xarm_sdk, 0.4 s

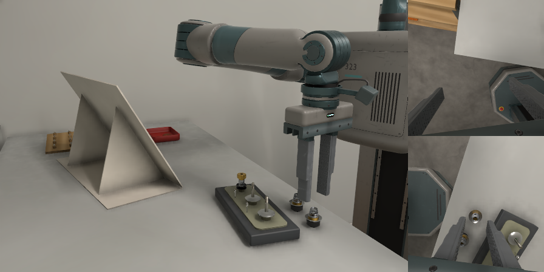R 481 98 73, 0 -1 -100, 99 -11 0, 41. L 446 373 197, 0 0 -100, 0 -100 0, 128. Base. Camera 1051 489 361, -60 -76 -26, -79 62 -1
right.set_servo_cartesian([481.0, 97.7, 72.8, -179.8, 0.3, 84.0])
right.set_gripper_position(275)
left.set_servo_cartesian([445.7, 372.6, 197.2, 179.9, 0.1, 0.0])
left.set_gripper_position(850)
base.move(0.0, 0.0, 0.0)

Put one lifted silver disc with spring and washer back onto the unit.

right.set_servo_cartesian([479.7, 99.1, 70.1, -180.0, 0.1, 83.7])
left.set_servo_cartesian([445.6, 372.5, 197.2, 179.9, 0.1, 0.0])
base.move(0.0, 0.1, 0.0)
